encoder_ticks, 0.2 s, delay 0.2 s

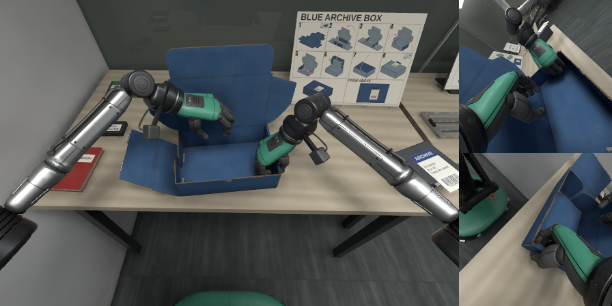R joints 44 34 -46 95 64 -87 -53, 457 -130 789, 3 -30 -95, -8 95 -30, 5, tips 16 44 122, 21 63 123, 4 65 123, -13 65 121, -27 69 109. L joints 45 31 -39 95 77 -66 -51, 521 38 880, 18 -19 -97, -10 97 -21, 39, tips 15 -20 125, 21 -74 125, 4 -74 125, -12 -74 122, -28 -76 110. Torso joints 247. Base. Head 0 45. Camera 130 0 1293, 62 0 -79, 0 -100 0
2545,2433,1525,3131,2779,1056,1440,5,16,44,122,21,63,123,4,65,123,-13,65,121,-27,69,109,2561,2400,1604,3127,2929,1293,1469,39,15,-20,125,21,-74,125,4,-74,125,-12,-74,122,-28,-76,110,247,0,0,2048,2048,2559

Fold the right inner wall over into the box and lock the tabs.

2542,2428,1518,3118,2772,1062,1436,0,19,71,107,21,54,121,4,64,123,-13,64,121,-27,69,109,2608,2282,1580,2989,2952,1292,1498,39,15,-19,125,21,-74,126,4,-74,125,-12,-74,122,-28,-76,110,247,0,0,2048,2050,2558
